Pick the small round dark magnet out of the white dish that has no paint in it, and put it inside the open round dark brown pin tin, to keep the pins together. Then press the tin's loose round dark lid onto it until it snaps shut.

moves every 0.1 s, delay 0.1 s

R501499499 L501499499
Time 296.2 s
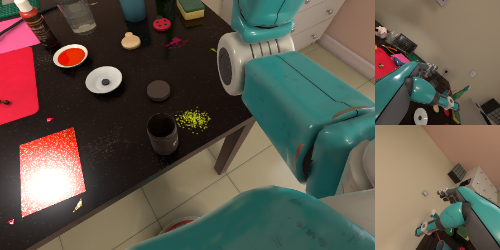C561 R510490334430483569571496570063t510492581i514569582m503570583r492570580l481569568e522549301 L436520287548485587587495451063t510508581i514431582m503430583r492430580l481431568e426567218

Rm500499500
Ri499500500m500487499r500493501l500499501
Rt500500499i497500499m500471490r500472496l501484505
Ri496500498m501464475r501461481l504464497
Rt500499498i497500498m502474472r502467465l505460479
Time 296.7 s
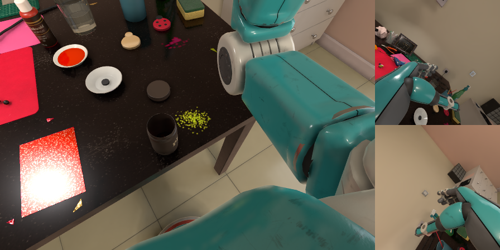C561 R510489334430483569571496570055t510493581i512568582m502548577r492551579l482559572e522549301 L436520287548485587587495451063t510508581i514431582m503430583r492430580l481431568e426567218

Rt500499499m501488480r501484468l503475470
Rr501497482l501492476
Rm500499495l500501490
Rt500501499m500500496l500501495
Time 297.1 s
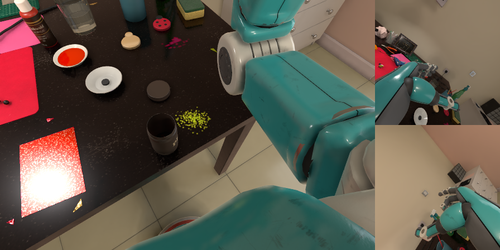C561 R510489334430483569571496570047t510492580i510569580m504529552r493527544l486525542e522549301 L436520287548485587587495451063t510508581i514431582m503430583r492430580l481431568e426567218

R498504499500499498500t500506497i500491494
R494510499499497496500t500512492i500489492
R490518499498494493500t500511493i500490493
R485526500498491489500t500510495i501491497
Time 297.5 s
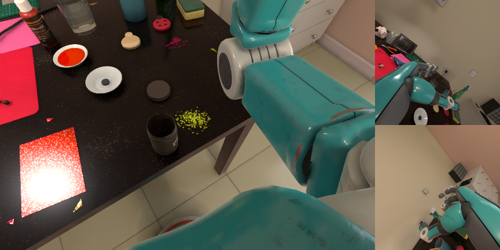C561 R508493334427487567569494573033t510501575i510559574m504529549r494527544l486526539e522551301 L436520287548485587587495451063t510508581i514431582m503430583r492430580l481431568e426567218

R482531500498489487500t500510499i500494500
R481533500497489486500t500507499i501492499r500500499
R480533500497489486500t500503500i500496500r500499500
R479533500497489486500
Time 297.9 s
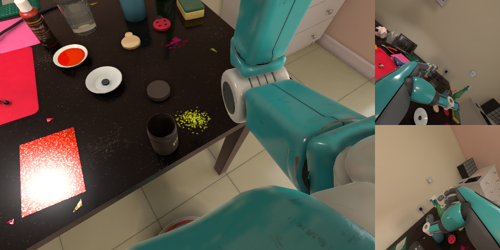C561 R500506334417504556555485582018t510511572i511550572m504529549r494527543l486526539e525560297 L436520287548486587587495451063t510508581i514431582m503430583r492430580l481431568e426567218

R479533500497489486500t501500500
R480533501497489486500t500501500e512513491
R480532501497489486500t500503499i501496499r500501500
R480533501497488486500t500502500i500499500 L501500499
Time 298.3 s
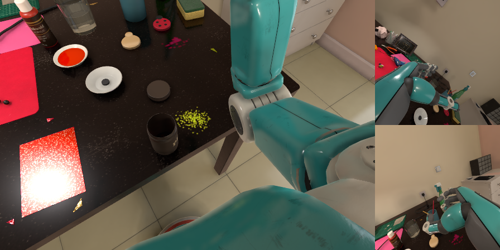C561 R491521335412524541537479591017t511512572i511549573m504529549r494526544l486526539e529566292 L436520287548485587587495451063t510508581i514431582m503430583r492430580l481431568e426567218

R479533500497488486500
R479533500498489486500
R479532500498489486500i500501500
R479532501497489486500
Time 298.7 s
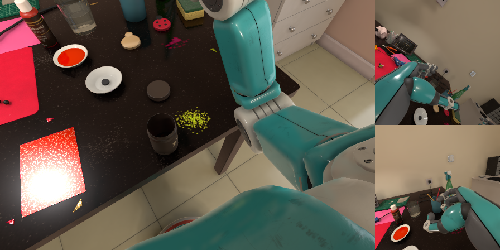C561 R481536335413543525516477596015t511514572i511548573m504529549r494527544l486526539e532570289 L436520287548486587587495451063t510508581i514431582m503430583r492430580l481431568e426567218

R479533501497489486500
R478533500497489486500
R478533500497489486500
R478533500497489486500
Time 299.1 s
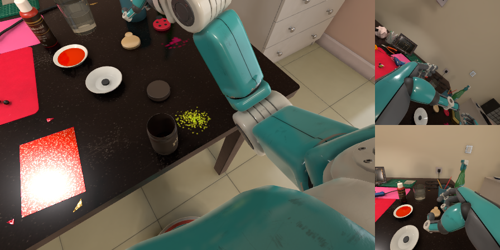C561 R472551335422561509496480598015t511514572i511548573m504529549r494527544l486526539e532570289 L436520287548486587587495451063t510508581i514431582m503430583r492430580l481431568e426567218

R479532501497489486500
R479532500497489486500
R479532500498489486500
R479532500498489487500
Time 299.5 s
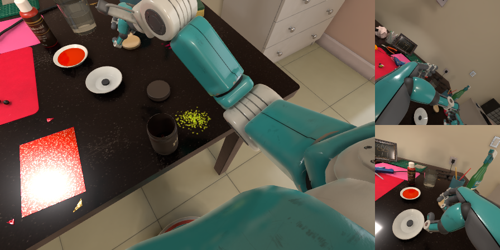C561 R463566335436576494477488596015t511514572i511548573m504529549r494527544l486526539e528568291 L436520287548486587587495451063t510508581i514431582m503430583r492430580l481431568e426567218

R481528500498490488500
R485523500498492490500
R489518500498494493500
R491514500499496494500
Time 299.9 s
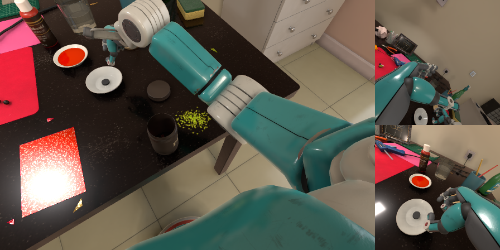C561 R456577336451585484463496593015t511514572i511548573m504529549r494527544l486526539e521565292 L436520287548485587587495451063t510508581i514431582m503430583r492430580l481431568e426567218

R493510499499497495500
R495508499499497496500
R498505499
hold
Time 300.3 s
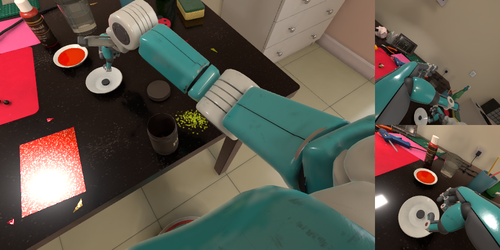C561 R453582336457588480458500591015t511514572i511548573m504529549r494527544l486526539e517562293 L436520287548485587587495451063t510508581i514431582m503430583r492430580l481431568e426567218

hold
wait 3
R502498498
hold
hold
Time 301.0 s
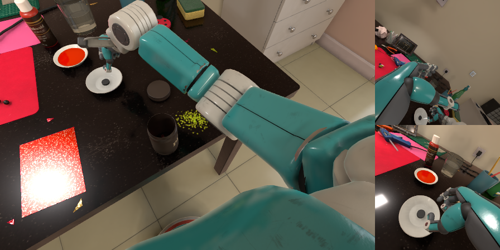C561 R453582335457588480458500591015t511514572i511548573m504529549r494527544l486526539e517562293 L436520287548485587587495451063t510508581i514431582m503430583r492430580l481431568e426567218

R501500499501500499500
R499504498503500495500
R497508497504500491500
R495512496506499487500
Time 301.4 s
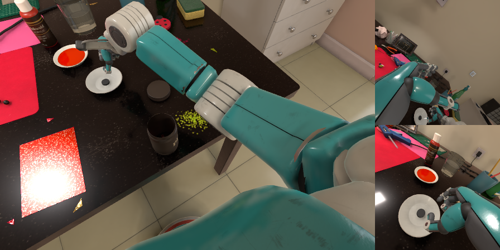C561 R452584335462591483458500591015t511514572i511548573m504529549r494527544l486526539e516562292 L436520287548485587587495451063t510508581i514431582m503430583r492430580l481431568e426567218

R495514496507499485500
R496513496507500486500
R497511496506500489500
R499511497503500494500
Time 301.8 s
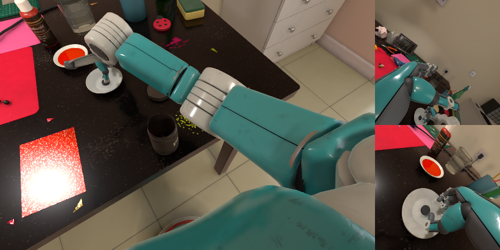C561 R450590334481598491457500590015t511514572i511548573m504529549r494527544l486526539e511560291 L436520287548485587587495451063t510508581i514431582m503430583r492430580l481431568e426567218

R500511498
R501510499
R502507499
R502505499
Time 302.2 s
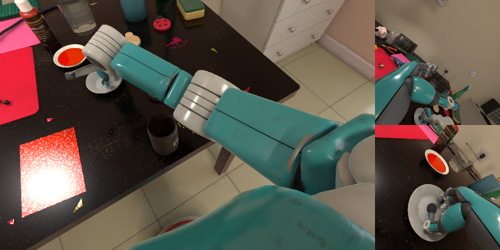C561 R450594334484598493457500590015t511514572i511548573m504529549r494527544l486526539e508560290 L436520287548485587587495451063t510508581i514431582m503430583r492430580l481431568e426567218

R502504498
R502502498
hold
R502501499t500499500
hold
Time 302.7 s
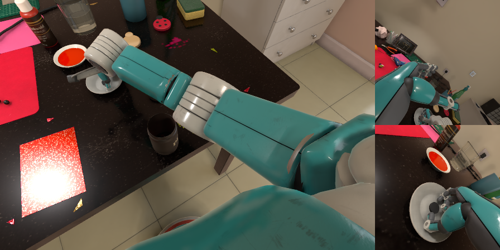C561 R451596332484598492456500590014t511514572i511548573m504529549r494527544l486526539e510560288 L438521285546485587588495452063t510508581i514431582m503430583r492430580l481431568e429567215

hold
Rt500505500i500496500
hold
Ri501495500
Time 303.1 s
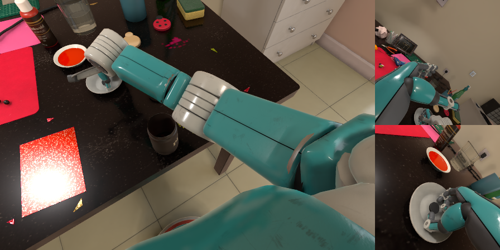C560 R449596334484598492457500590011t511516572i511546573m504529549r494527544l486526539e508560290 L436520287548485587587495451063t510508581i514431582m503430583r492430580l481431568e426567218

Ri500495500
Ri500497500
Rt500500499i500498499
Rt501503499i501496498m500500498r500500498l500500498
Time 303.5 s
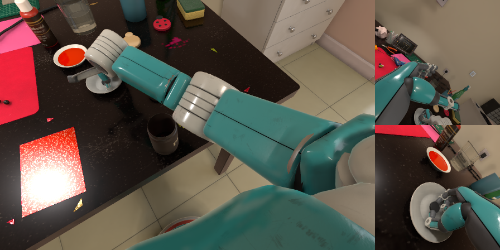C561 R450596334484598493457500590008t511518572i511543573m504529549r494527544l486526539e508560290 L436520287548485587587495451063t510508581i514431582m503430583r492430580l481431568e426567218

hold
Rt501505499i501495499m500500498l501500498
Rm500500498r500500498
Rm500500498l500500498
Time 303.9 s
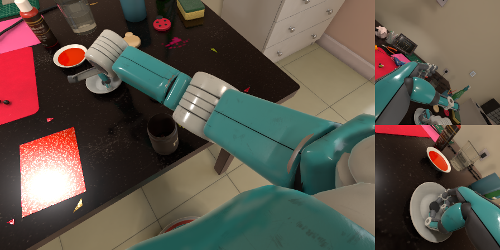C561 R450596334484598493457500590008t511518572i512542573m504529547r494527542l486526537e508560290 L436520287548485587587495451063t510508581i514431582m503430583r492430580l481431568e426567218

Rt500503499i500497499m500500498r500500498
Rl500501499
hold
R502496499
R502493499
R502490498
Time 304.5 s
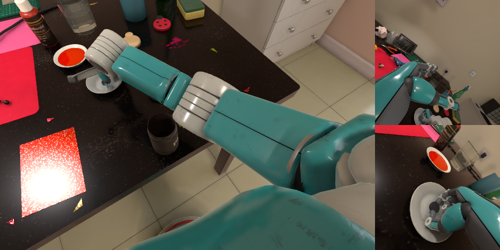C561 R450596334484598492457500590008t511518572i511542573m504529544r494527540l486527535e508560290 L436520287548485587587495451063t510508581i514431582m503430583r492430580l481431568e426567218

R503488498
R504483497500503502500
R506476495499506504500
R509467492498509507500
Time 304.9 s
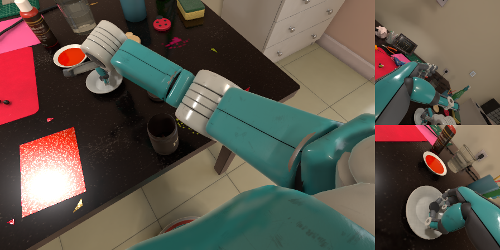C561 R450591334483598493459500591008t511518572i511542573m504529544r494527540l486527535e509560291 L436520287548485587587495451063t510508581i514431582m503430583r492430580l481431568e426567218

R511460490498512510500e513502505
R515460487498514512500e517501507
R519466482498514512500e520502507
R524477476497514512500e522509501
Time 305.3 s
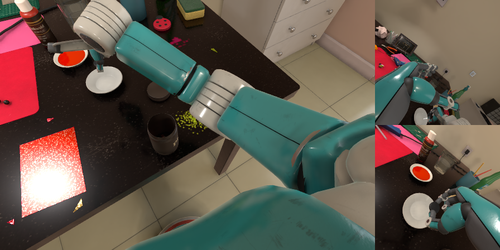C561 R454576330469595494474498597008t511518572i511542573m504529544r494527540l486527535e515562292 L436520287548485587587495451063t510508581i514431582m503430583r492430580l481431568e426567218

R527486472497514512500t501505499i501496498e523514497
R531493468498514511500i501495498e525518492
R532497467498512510500t501506499m500500499r500501499e525519487
R527499472499502506500t501506498i501494498e524513489
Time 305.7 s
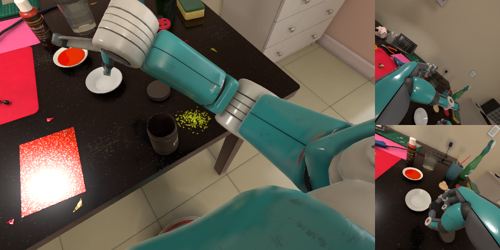C561 R464568319453588499495498600007t511518572i512542573m504529544r494527540l486527535e526567291 L436520287548485587587495451063t510508581i514431582m503430583r492430580l481431568e426567218

R521500478500490501500l500500499
R517500482501483498500i501496499
R516499484501481497500t501504498i500497499
R516499484501481497500m500500501l500500501
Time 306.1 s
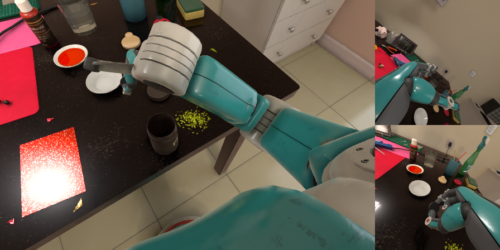C561 R475569307450586494486498599007t511518573i512541573m504529543r494528539l486527535e538571287 L438521285547485587588495452063t510508581i514431582m503430583r492430580l481431568e429567215

R516499483502482497500r500500501
R516499483502482497500
R516500484501481497500
R515501484501481497500
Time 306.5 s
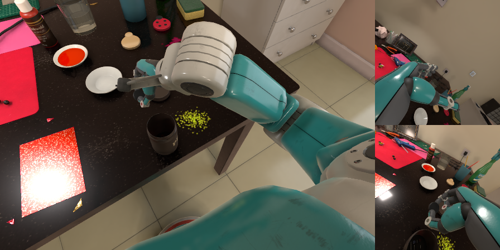C561 R482569300457589484460497591007t511518572i512541573m504529544r494528539l486527536e547570286 L438521285547485587588495452063t510508581i514431582m503430583r492430580l481431568e429567215

R514501485501482498500
R512502488501484498500
R509504490501486498500
R506506492501487498500
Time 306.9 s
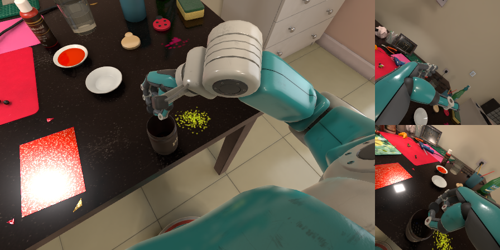C561 R487569294466590475437498578007t511518572i512541573m504529544r494528540l486527536e556567285 L438521285547486587588495452063t510508581i514431582m503430583r492430580l481431568e429567215

R504507495501489498500
R503507497501491498500
R502506497501492499500
R502506498501493499500
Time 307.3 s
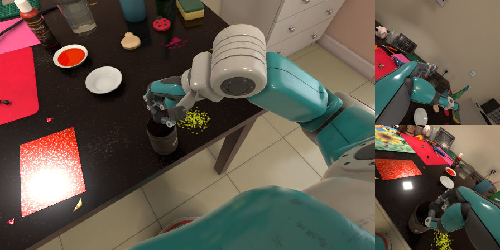C561 R489572292473592471425499566007t511518572i512541573m504529544r494528540l486527536e560566284 L438521285546486587588495452063t510508581i514431582m503430583r492430580l481431568e429567215

R501505498500494499500
R501505499500495499500
R501504499501496499500
R501504499501497499500
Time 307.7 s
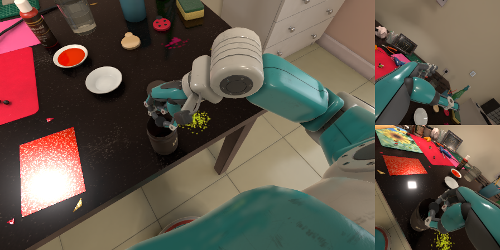C561 R490575291477592469419500559007t511518572i512541573m504529544r494528540l486527536e561565284 L438521285546486587588495452063t510508581i514431582m503430583r492430580l481431568e429567215

R500503499500497500500
R500503499500497500500
R500503499500497500500
hold
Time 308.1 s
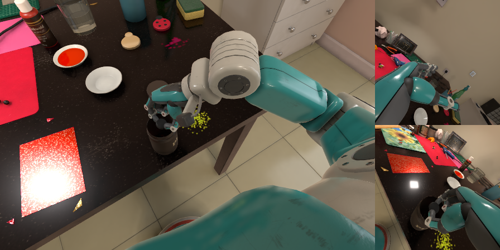C561 R490576291479593469417500555007t511518572i512541573m504529544r494528540l486527536e561565284 L438521285546486587588495452063t510508581i514431582m503430583r492430580l481431568e429567215

hold
hold
Rt500502499i500499500
Rt499500500i500499500
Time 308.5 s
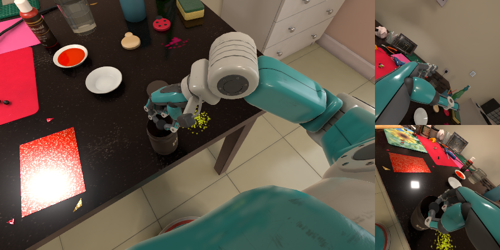C561 R490577291479593468416500554007t511518572i512541573m504529544r494528540l486527536e561565283 L438521285546486587588495452063t510508581i514431582m503430583r492430580l481431568e429567215

Rt500498500i500502500
Rt500495501i500504500
Rt500494500i499507500m500500501r500500501l500500501
Rt499497500m500500503r500499502
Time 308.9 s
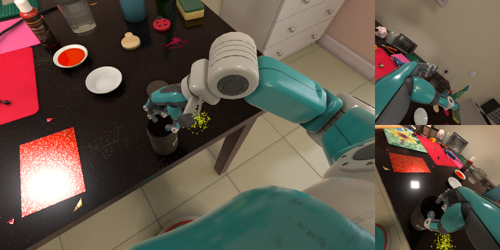C561 R490577291479593468416500554012t511515573i511544573m504529544r494528540l486527536e561565283 L438521285546486587588495452063t510508581i514431582m503430583r492430580l481431568e429567215

Rm500500503
Rm500500503r500499503l500499502
Rl500499502
Rl500499502
Rm500500501
hold
